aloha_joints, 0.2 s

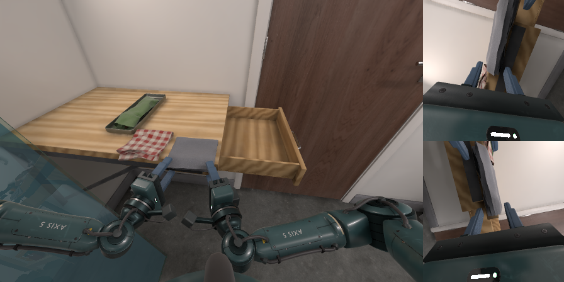R joints 56 24 -102 121 -41 -85 4, 439 19 814, 95 30 0, 0 0 100, 47. L joints 70 55 -117 131 -48 -72 24, 453 143 812, 96 -28 0, 0 0 -100, 47. Torso joints 240. Base. Head 2 38. Camera 116 3 1181, 79 3 -61, 4 -100 0
[1.214, 0.963, -2.047, 2.290, -0.840, -1.263, 0.417, 0.43, 0.969, 0.422, -1.775, 2.117, -0.712, -1.477, 0.070, 0.42, 0.240, 0.000, 0.000, 0.000, 0.036, 0.662]

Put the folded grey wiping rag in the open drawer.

[1.220, 0.944, -2.030, 2.265, -0.817, -1.251, 0.417, 0.43, 0.978, 0.418, -1.761, 2.095, -0.696, -1.454, 0.075, 0.42, 0.240, 0.000, 0.000, -0.001, 0.037, 0.662]
